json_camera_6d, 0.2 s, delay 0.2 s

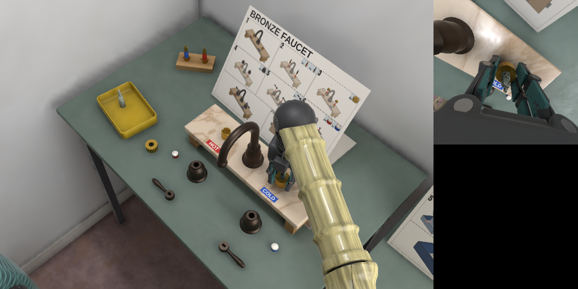R 165 79 1177, 1 56 83, 87 40 -28, 33. Camera 1129, -1 -57 -82
{"arm": {"position": [0.165, 0.079, 1.177], "rotation": [0.489, -0.723, 0.488, 0.872, 0.398, -0.284], "gripper": 0.033}}

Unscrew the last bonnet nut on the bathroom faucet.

{"arm": {"position": [0.165, 0.079, 1.177], "rotation": [-0.300, -0.784, 0.543, 0.954, -0.253, 0.162], "gripper": 0.023}}
